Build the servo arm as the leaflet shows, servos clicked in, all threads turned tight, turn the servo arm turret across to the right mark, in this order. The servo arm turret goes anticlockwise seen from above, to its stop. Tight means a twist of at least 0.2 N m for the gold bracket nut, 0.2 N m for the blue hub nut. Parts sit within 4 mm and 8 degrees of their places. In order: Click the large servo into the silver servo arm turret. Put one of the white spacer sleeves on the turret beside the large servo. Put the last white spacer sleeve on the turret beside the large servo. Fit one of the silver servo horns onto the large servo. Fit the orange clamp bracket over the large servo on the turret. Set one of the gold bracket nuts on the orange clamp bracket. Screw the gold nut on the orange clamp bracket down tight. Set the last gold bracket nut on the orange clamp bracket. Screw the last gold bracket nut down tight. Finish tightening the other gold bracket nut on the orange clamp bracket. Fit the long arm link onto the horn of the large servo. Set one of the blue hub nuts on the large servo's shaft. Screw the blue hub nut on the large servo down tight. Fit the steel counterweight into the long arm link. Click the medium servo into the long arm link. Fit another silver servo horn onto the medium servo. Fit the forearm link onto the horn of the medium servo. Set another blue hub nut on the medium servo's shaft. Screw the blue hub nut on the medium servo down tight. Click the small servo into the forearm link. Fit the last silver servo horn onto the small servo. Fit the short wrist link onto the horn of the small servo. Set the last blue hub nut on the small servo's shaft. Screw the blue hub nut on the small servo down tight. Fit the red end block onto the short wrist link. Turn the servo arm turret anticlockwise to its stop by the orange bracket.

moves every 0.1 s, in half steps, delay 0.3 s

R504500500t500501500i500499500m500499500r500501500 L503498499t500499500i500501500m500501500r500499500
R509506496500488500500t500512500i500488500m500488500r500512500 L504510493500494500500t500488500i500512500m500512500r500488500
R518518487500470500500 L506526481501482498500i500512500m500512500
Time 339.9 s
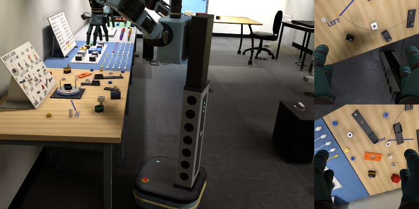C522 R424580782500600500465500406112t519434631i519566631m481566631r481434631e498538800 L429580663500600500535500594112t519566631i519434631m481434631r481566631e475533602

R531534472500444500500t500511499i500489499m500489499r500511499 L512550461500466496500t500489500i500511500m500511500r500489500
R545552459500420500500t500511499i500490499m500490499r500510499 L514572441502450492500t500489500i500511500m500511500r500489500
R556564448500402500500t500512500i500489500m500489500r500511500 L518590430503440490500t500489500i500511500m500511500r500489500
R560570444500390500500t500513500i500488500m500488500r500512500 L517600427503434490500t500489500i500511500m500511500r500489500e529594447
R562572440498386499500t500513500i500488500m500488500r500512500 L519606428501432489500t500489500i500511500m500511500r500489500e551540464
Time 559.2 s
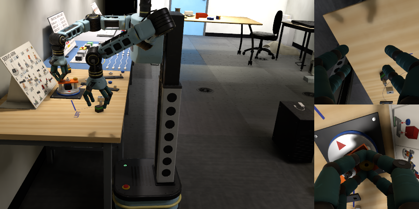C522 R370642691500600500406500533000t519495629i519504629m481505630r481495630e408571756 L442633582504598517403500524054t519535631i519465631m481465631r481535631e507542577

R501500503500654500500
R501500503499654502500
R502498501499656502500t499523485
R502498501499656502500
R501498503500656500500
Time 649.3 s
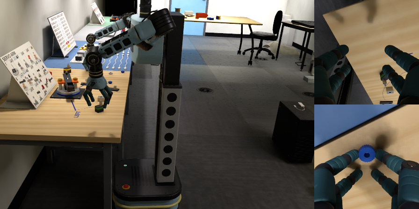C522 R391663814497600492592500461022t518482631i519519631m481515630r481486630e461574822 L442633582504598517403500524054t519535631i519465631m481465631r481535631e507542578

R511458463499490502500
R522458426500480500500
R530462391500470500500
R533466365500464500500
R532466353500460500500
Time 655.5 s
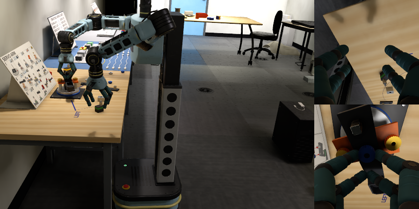C522 R380639691501600492599500511020t518483631i519519631m481507627r481494627e409571765 L442633582504598517403500524054t519535631i519465631m481465631r481535631e507542578

Rt500497500i500503500m500503500r500497500
Rt500495500i500504500m500505500r500495500
Rt500494500i500506500m500510502r500490502
R504500502i500504500m500511503r500488503
Rt500499500i500499500m500510503r500490503
R504496502i500498500m500507502r500493502
R501480503r500496501
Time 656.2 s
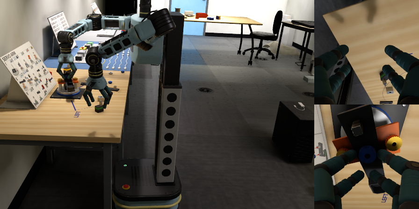C522 R380639691501600492599500511032t518477631i519525631m481514628r481486628e409572765 L442633582504598517403500524054t519535631i519465631m481465631r481535631e507542578

R501460503r500497501
R501460503
R503472504
R501486510504500500500
R502492517509500500500m500501501
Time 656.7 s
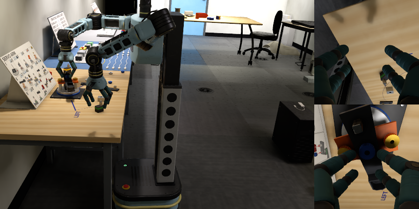C522 R380637691501600492599500511031t518476631i519524631m481522631r481478631e409570765 L442633582504598517403500524054t519535631i519465631m481465631r481535631e507542578

R501494523512500502500
R500496525512498502500m500501500e500482496
R500498521511476501500e500488496
R500500513506448501500
R501500507504412500500
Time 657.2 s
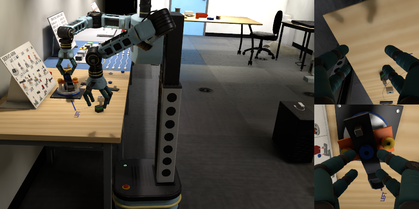C522 R380633693501600496599500511031t518477631i519523631m481523631r481477631e409568765 L442633582504598517403500524054t519535631i519465631m481465631r481535631e507542578

R501500503502386501500
R504498502500368500500
R504498502500360500500
R503498504500358500500
R501500503500358500500
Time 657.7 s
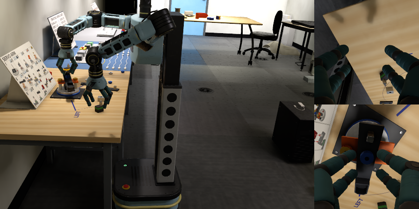C522 R380633695500600501582500557031t518477631i519523631m481524631r481477631e409567765 L442633582504598517403500524054t519535631i519465631m481465631r481535631e507542578

R501500503500358500500
R501500503500358500500
R502498501500358500500
R502498501500358500500
R504498502500358500500e499500497
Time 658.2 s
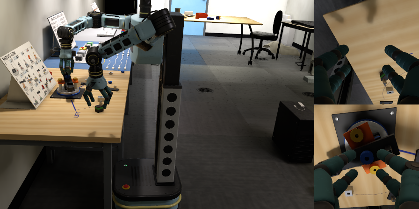C522 R380633695500600501506499600031t518477631i519523631m481524631r481477631e409568765 L442633582504598517403500524054t519535631i519465631m481465631r481535631e507542578

R503500504500358500500
R503500504500358500500
R501500503501358498500
R502498501501358498500
R502498501501360498500
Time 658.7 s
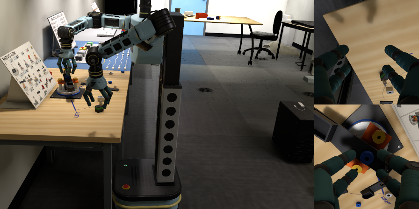C522 R380633695500600501419499559031t518477631i519523631m481524631r481477631e409569765 L442633582504598517403500524054t519535631i519465631m481465631r481535631e507542578

R502498501500374500500
R501502503500394500500
R501514503500430500500
R501530503500462500500
R501534503
